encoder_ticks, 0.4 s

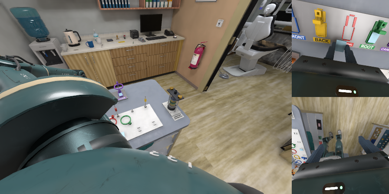R joints 134 56 -105 118 -59 98 -119, 351 -224 409, 0 0 -100, 0 -100 0, 110. L joints 80 109 -117 72 -74 57 24, 141 712 77, -1 -1 -100, 91 -41 0, 30. Torso joints 483. Base. Head 46 44. Camera 86 60 595, 50 52 -69, 72 -69 0
3568,2681,849,3387,1376,3160,692,110,2958,3285,718,2869,1210,2701,2318,30,483,0,0,2048,2577,2548

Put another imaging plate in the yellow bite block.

3568,2681,849,3385,1377,3162,691,110,3018,3260,560,2700,1355,2666,2173,26,482,0,0,2048,2576,2548
